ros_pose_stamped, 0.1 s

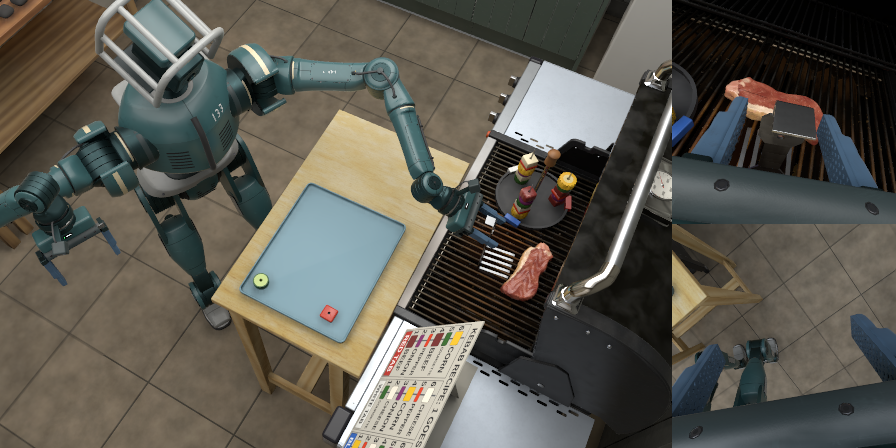R 303 -361 285, 29 -1 -96, 0 -100 1, 110. L 706 469 115, 78 47 -42, 52 -85 0, 61. Base. Camera 1061 -273 1453, -39 29 -87, 59 81 0
right_pose: {position: {x: 0.3032, y: -0.3612, z: 0.2847}, orientation: {x: 0.989, y: 0.002, z: 0.149, w: 0.004}}
right_gripper: {position: 0.1100}
left_pose: {position: {x: 0.7060, y: 0.4686, z: 0.1150}, orientation: {x: -0.811, y: -0.229, z: -0.519, w: 0.144}}
left_gripper: {position: 0.0615}
base: {forward: 0.0000, left: 0.0000, turn_left: 0.000}

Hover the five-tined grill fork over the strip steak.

right_pose: {position: {x: 0.3034, y: -0.3614, z: 0.2848}, orientation: {x: 0.989, y: 0.002, z: 0.149, w: 0.004}}
left_pose: {position: {x: 0.7032, y: 0.4673, z: 0.1169}, orientation: {x: -0.811, y: -0.228, z: -0.519, w: 0.144}}
base: {forward: 0.0001, left: 0.0000, turn_left: 0.000}
